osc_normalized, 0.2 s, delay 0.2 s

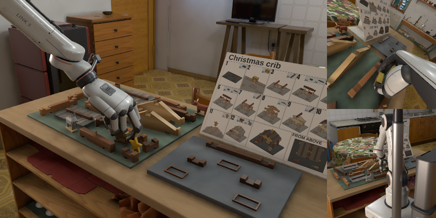R 495 -346 44, 17 0 -99, -1 -100 -1, 42, tips 21 34 177, 33 98 178, 9 98 178, -14 57 92, -30 55 83. Base. Camera -260 -804 502, 85 35 -39, 39 -92 1

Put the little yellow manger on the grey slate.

[-0.001, -0.148, 0.143, -0.013, 0.029, -0.029, 0.61, 0.000, 0.000, 0.000, 0.004, -0.009, -0.001, 0.000, 0.000, 0.000, 0.001, -0.001, -0.017, 0.001, 0.000, -0.010, 0.000, 0.000, 0.000]
